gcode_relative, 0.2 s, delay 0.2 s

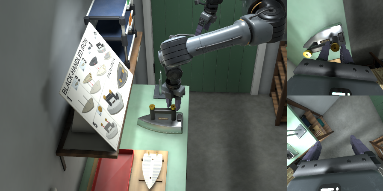R 245 -370 1021, 27 0 -96, -47 -87 -13, 94. L 383 132 933, 0 0 -100, -88 48 0, 36. Base. Camera 325 1468 2178, 11 -74 -66, -99 -9 -6

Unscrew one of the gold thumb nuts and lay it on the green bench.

T2 G91 G1 X-0.8 Y0.5 Z0.0 A0.0 B0.1 C-0.3 S0.0
